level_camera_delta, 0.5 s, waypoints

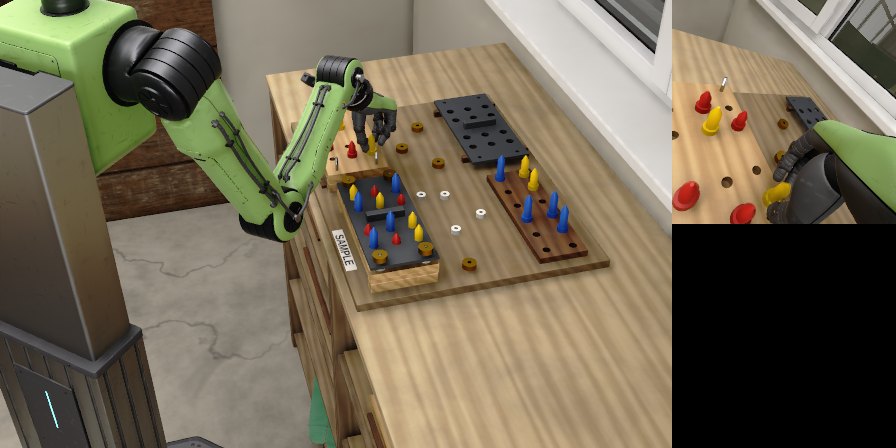R 37 972 1556, 0 100 0, 66 0 75, 23, tips 15 28 125, 24 66 126, 7 66 126, -10 40 64. Base. Camera 1060, -2 60 80, 100 4 0

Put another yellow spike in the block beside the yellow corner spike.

R515471497500507500501t500500500i500500499m499500500r500500502 B500500500
